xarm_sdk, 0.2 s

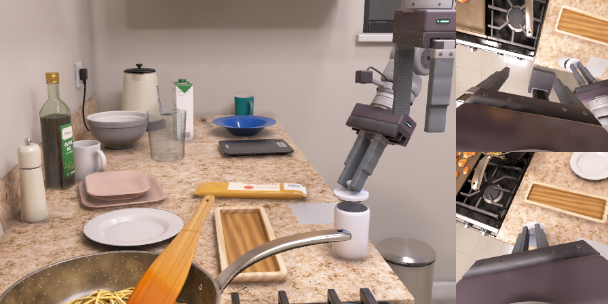R 517 95 141, 49 30 -82, 52 -85 1, 17. L 484 279 299, 0 0 -100, 0 -100 0, 110. Camera 802 1035 447, -6 -97 -25, -100 7 0
right.set_servo_cartesian([516.6, 94.9, 141.3, 179.6, -35.1, 31.8])
right.set_gripper_position(130)
left.set_servo_cartesian([483.5, 279.4, 299.0, 179.9, 0.1, 0.0])
left.set_gripper_position(850)

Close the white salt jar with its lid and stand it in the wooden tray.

right.set_servo_cartesian([513.8, 99.3, 133.2, 179.7, -35.1, 32.4])
right.set_gripper_position(0)
left.set_servo_cartesian([483.7, 279.1, 299.1, 180.0, 0.1, 0.0])
